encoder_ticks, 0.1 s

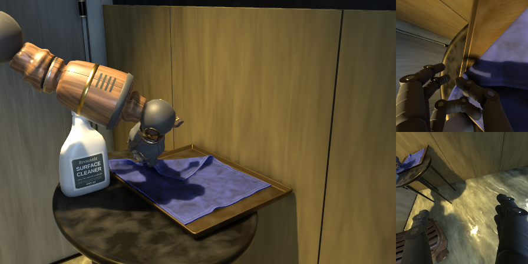R joints 9 28 62 84 -71 17, 535 -330 740, 33 71 -62, 73 -61 -31, 126, tips 0 -75 145, 23 74 147, 0 74 147, -23 74 147. L joints 14 21 48 -27 -84 136, 381 609 674, -37 68 -64, 57 -38 -73, 10, tips 0 -3 138, 23 -41 147, 0 -31 146, -23 22 97. Torso joints 800. Camera 676 -348 1063, -14 94 -32, 99 15 -1
2148,2370,2751,3001,1237,2241,126,0,-75,145,23,74,147,0,74,147,-23,74,147,2211,2282,2592,1742,1097,3597,10,0,-3,138,23,-41,147,0,-31,146,-23,22,97,800

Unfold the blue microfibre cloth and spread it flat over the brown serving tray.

2150,2369,2747,3001,1236,2240,126,0,-75,145,23,74,147,0,74,147,-23,74,147,2223,2278,2636,1758,1054,3598,9,0,-4,137,23,-41,147,0,-31,146,-23,22,97,800
